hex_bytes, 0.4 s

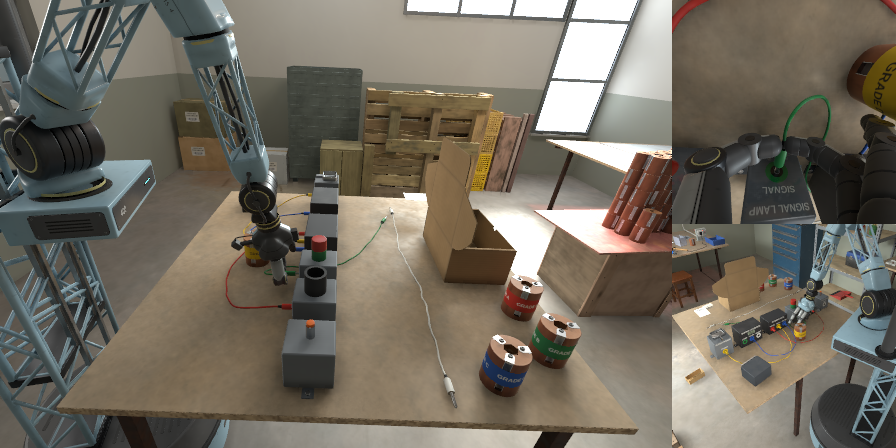R -126 546 729, 14 97 19, -15 -17 97, 2, tips 0 -15 157, 30 105 171, 0 10 160, -30 104 171. Base. Camera 1360, 2 46 89, 100 -4 0

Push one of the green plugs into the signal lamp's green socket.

7BB7FB7FF8097F47E5FFF80080E7FD8007CC81D8007EF7F28007C6821800800800
